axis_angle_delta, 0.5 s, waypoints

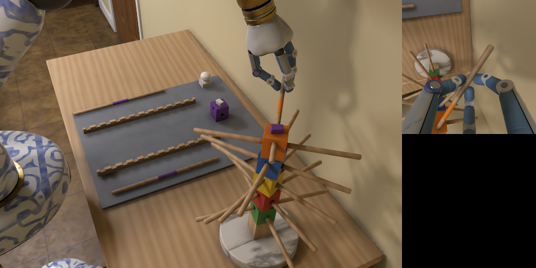R 695 -129 328, 32 -24 -92, 74 -54 40, 14, tips 0 -14 148, 14 8 147, -14 9 147. Base. Camera 284 -680 807, 28 67 -68, 92 -38 0

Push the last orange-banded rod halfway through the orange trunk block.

position: -1.0 -1.3 0.5; rotation: -0.01 0.02 1.00 0.5; gripper: 1.3; thumb: 0.0 0.2 -0.1; index: 0.0 -0.1 0.0; middle: 0.1 0.0 0.0
